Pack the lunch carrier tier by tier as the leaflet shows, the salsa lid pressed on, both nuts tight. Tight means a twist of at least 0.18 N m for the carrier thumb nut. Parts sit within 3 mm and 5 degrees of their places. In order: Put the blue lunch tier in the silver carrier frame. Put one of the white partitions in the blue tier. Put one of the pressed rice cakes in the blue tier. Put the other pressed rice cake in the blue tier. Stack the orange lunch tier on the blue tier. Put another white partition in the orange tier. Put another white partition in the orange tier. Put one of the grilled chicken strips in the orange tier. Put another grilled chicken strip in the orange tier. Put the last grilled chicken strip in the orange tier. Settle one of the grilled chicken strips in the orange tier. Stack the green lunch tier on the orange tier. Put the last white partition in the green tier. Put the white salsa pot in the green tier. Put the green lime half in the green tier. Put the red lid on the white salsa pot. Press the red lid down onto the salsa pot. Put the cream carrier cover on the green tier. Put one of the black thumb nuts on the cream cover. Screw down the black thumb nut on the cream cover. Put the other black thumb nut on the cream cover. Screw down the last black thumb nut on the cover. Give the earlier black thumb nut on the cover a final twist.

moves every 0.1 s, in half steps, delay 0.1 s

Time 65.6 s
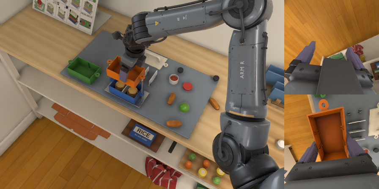C555 R492698411485598509550500586081e562592372 L495759243500600500468500595094e567727197

hold
hold
R498500501
R498504501
R500508500
R501510502
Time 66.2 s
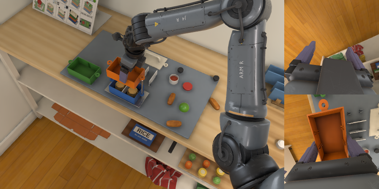C555 R491699411485598509550500586081e561592373 L495759243500600500469500595094e567727197

R501510502
R500508500
R500508500
hold
R500502500
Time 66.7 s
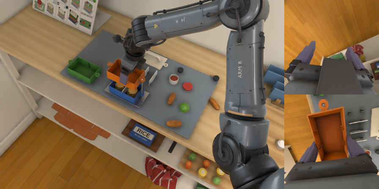C555 R492702411485598509550500586081e561593374 L495759243500600500469500595094e567727197

hold
hold
R500502500
R500516500
R500534500
R500548500
